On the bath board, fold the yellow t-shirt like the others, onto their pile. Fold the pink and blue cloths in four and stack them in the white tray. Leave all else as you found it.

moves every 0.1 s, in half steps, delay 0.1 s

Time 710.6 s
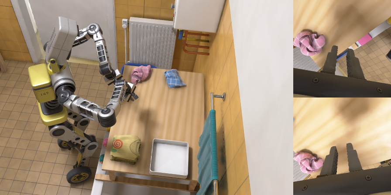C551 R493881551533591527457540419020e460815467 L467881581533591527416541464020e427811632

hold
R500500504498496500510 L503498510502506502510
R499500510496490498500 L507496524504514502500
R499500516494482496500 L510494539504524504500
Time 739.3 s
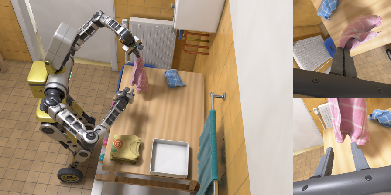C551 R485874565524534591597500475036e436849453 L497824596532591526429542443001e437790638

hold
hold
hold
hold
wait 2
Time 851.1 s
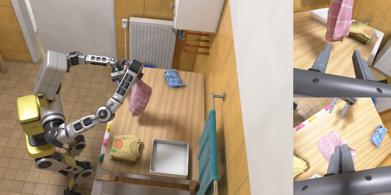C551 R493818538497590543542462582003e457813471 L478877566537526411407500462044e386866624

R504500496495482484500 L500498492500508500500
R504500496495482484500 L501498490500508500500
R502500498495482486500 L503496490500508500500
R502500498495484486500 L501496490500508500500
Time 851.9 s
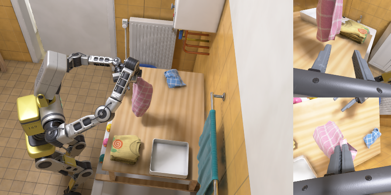C551 R494818537508593536510463592003e457812470 L478876563527526407404500472044e392866621

R504500496495484484500 L502498492500508500500
R502500496495482486500 L500498492500508500500
R502500498495482484500 L500498492500506500500
R502500496495482484500 L501498490500506500500
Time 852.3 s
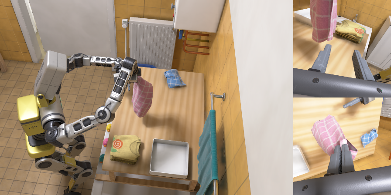C551 R495818536516593534492467594003e458812468 L478876561521526406402500478044e395865619

R502500496495482484500 L501498490500508500500
R504500496495482486500 L501498490500508500500
R504500498493484486500 L501496490500508500500
R502500496495484484500 L502498492500506500500
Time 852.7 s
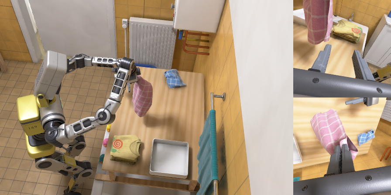C551 R496818535521592533478472593003e458812467 L478875559516526405401500483044e398865617

R502498496495482484500 L500498492500506500500
R502500496495482484500 L501498490500508500500
R502500498495482484500 L501498490500508500500
R502500496495482484500 L502498492500508500500
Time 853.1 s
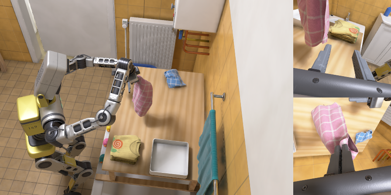C551 R496818534529590532461481590003e459812464 L479875557510525404401500489044e401864615

R504500496495484486500 L500498492500506500500
R502500498495486488500 L500498492500506500500
R500500498496490492500 L500498494
L502498498500502500500
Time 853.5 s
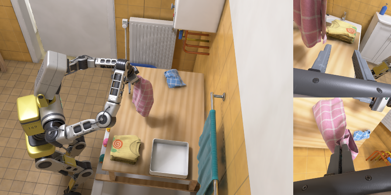C551 R497818534534589532451488586003e459813462 L479874555506525403400500494044e403864613

R502500500500498498500
hold
R500500500
hold
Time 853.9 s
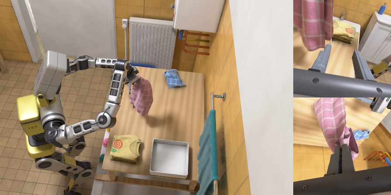C551 R497818534534588532450488586003e459813461 L479874555506525403400500494044e404864613

hold
hold
hold
hold
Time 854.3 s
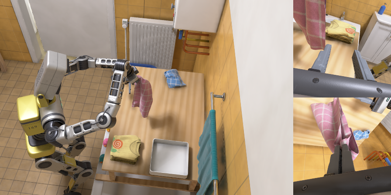C551 R497818534534588532450488586003e459813461 L479874555506525403400500494044e404864613

hold
hold
hold
hold
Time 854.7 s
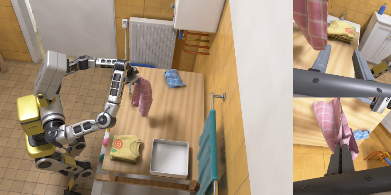C551 R497818534534588532450488586003e459813461 L479874555506525403400500494044e404864613

hold
hold
hold
hold
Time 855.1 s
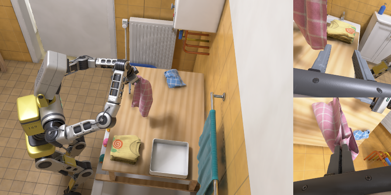C551 R497818534534588532450488586003e459813461 L479874555506525403400500494044e404864613

hold
hold
hold
hold
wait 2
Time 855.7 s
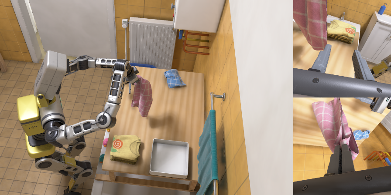C551 R497818534534588532450488586003e459813461 L479874555506525403400500494044e404864613

hold
hold
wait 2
Le500492502
Le500478508
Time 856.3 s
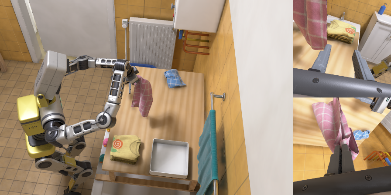C551 R497818534534588532450488586003e459813461 L479874555506525403400500494044e404863613

L500500500e501468510
Le499464510
Le502462508
Le502462506
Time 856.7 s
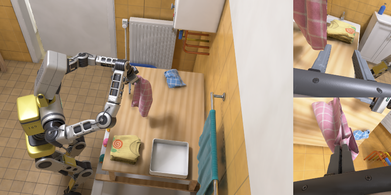C551 R497818534534588532450488586003e459813461 L479874555506525403400500494044e404856615

Le502464504
Le502464502
Le508460498
Le508460496
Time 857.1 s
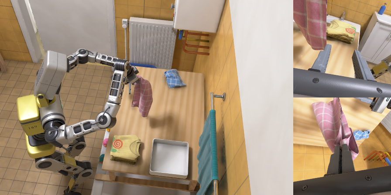C551 R497818534534588532450488586003e459813461 L479874555506525403400500494044e405848615

L500500500500500500496e504466498
L496502500502494500500e490476507
L492504500502486500500e477484521
L486504501504478502500e458488534
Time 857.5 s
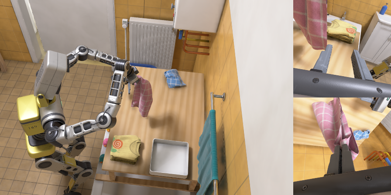C551 R497818534534588532450488586003e459813461 L478874555511526404401500489040e403842617

L482506501504472502500e446488539
L482506501504468502500
L484508499506468502500
L486508497506468502500
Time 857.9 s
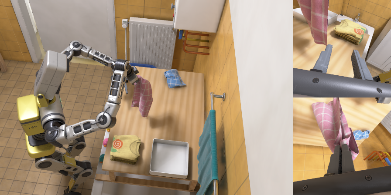C551 R497818534534588532450488586003e459813461 L474876555534530411406499465040e391840625

L488506497504468502500
L490508497504468502500
L492508496504468502500
L492508496506468502500
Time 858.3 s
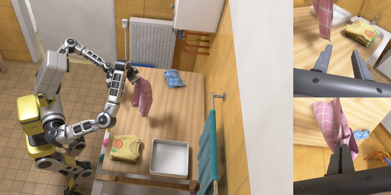C551 R497818534534588532450488586003e459813461 L472878554553534422418499443040e382838628

L494508496506468502500
L496506494504468502500
L498508494504468502500
L500508492502466500500
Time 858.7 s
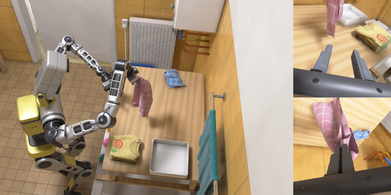C551 R497818534534588532450488586003e459813461 L471879553569537438434500425040e380833629

L502508492500466498500
L503510490498468496500
L505510488498468496500
L507508484498468494500
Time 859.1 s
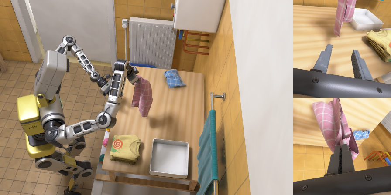C551 R497818534534588532450488586003e459813461 L472881550583534456453501412040e384834627

L509508485500466494500
L511508483498466494500e556528475
L511508481498468496500e558536469
L513508481498468496500e563542460
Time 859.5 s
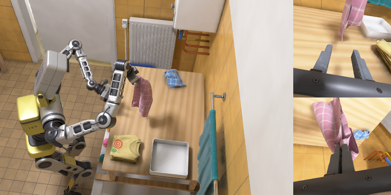C551 R497818534534588532450488586003e459813461 L473883547592531475473501404040e395840622

L515508479498466494500e569536454
L517508477498466494500
L517508477498468496500
L515508481500474496500
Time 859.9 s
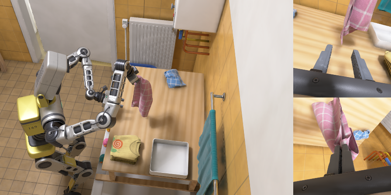C551 R497818534534588532450488586003e459813462 L477885541596527499499500400040e410847610

L513506485500480496500
L506502492500488498500
L502500498
hold
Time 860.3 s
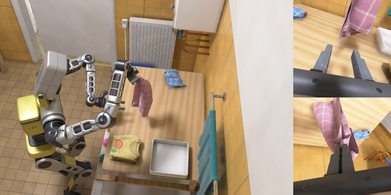C551 R497818534534588532450488586003e459813462 L478886540596526506507500400040e415850604

hold
L508502502
L516502503
L526504506
L534506508
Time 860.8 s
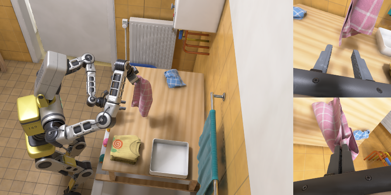C551 R497818534534588532450488586003e459813462 L481886540596526506506500400040e415850604

L536508508
L536508506498502500500
L536510504
L536510502
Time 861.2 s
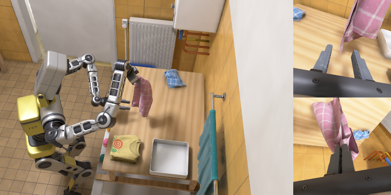C551 R497818534534588532450488586003e459813462 L488888542596526505506500400040e415851604

L528508502
L520504501
L510502501
hold
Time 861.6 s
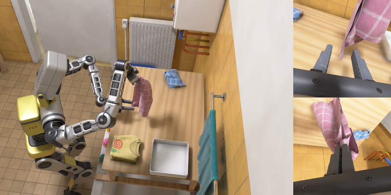C551 R497818534534588532450488586003e459813462 L494889542596526505506499400040e416851602

hold
hold
L500500500500500500460
hold
hold
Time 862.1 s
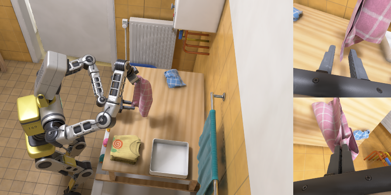C551 R497818534534588532450488586003e459813462 L494889542596526505506499400001e416851602

hold
hold
hold
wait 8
R498500500502506502500 L496498504502506500500
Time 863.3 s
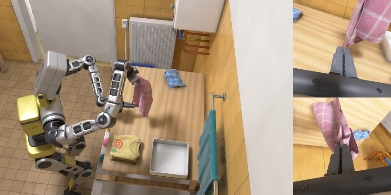C551 R497818534534588532450488586003e459813462 L494889542596526505506499400001e416851602

R498502500504512506500 L492498508502514502500
R496502498508516508500 L485496515502524504500
R496504498509520511500 L481494519502532504500
R496506496511524513500 L481490519502534504500e449466553
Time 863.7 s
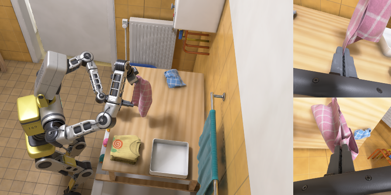C551 R496819533533589533463479591003e460814461 L491888545595528487486501401001e409848611

R496508496511524513500 L481488519502534506500
R496510496511524513500 L483484519502534506500
R496512496511524515500 L485484521502534504500
R494512496511526515500 L487482521502536504500
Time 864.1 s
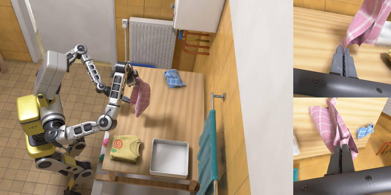C551 R495821532530589535483469593003e461816459 L487885549588532465462502407001e398841620

R494512494509526513500 L489482521502536506500
R494512494509524513500 L491480519502534506500
R496514492511524513500 L491480519502534504500
R496516492511524513500 L495480520502534504500
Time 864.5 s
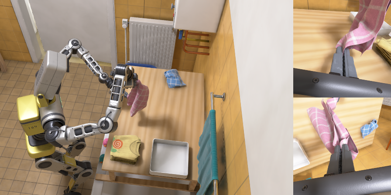C551 R494824531529589536501462592003e462818456 L486881554577535447443501418001e391835624

R496516494511524513500 L497478520502534506500
R496516492511526515500 L499476522506528508500
R495520490513526517500e509526485 L501474524510522509500
R495522488515526517500 L505470524512520509500
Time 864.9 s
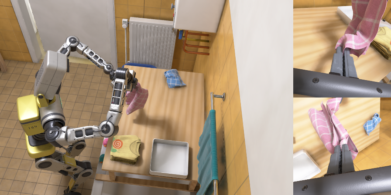C551 R493828529526588540525454585003e463822452 L486875559561542433426501433001e390829624

R497526486515526517500 L504468528512518509500
R497528486515526517500 L504464530512518507500
R495530486513526519500 L504460532512518507500
R495532484513526519500 L506458530513516509500
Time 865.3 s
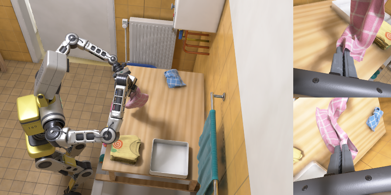C551 R492833526523587544544450575003e464829446 L487868565551550430419502442001e391821621

R495532484515526517500 L506456530513516509500
R495534484515526517500 L506454526512518509500
R495534488515526517500 L505454524512518509500e523490479
R495534490513524517500 L505454520512516509500
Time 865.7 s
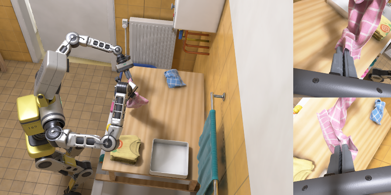C551 R491841523521584550566450556003e464836439 L488857572538561430411502454001e395817616

R495534490513524519500 L503454516512516507500
R496532494515524519500 L502454508514516505500
R496532498517524519500 L502456504516516501500
R496530504517522521500 L502454500518514495500
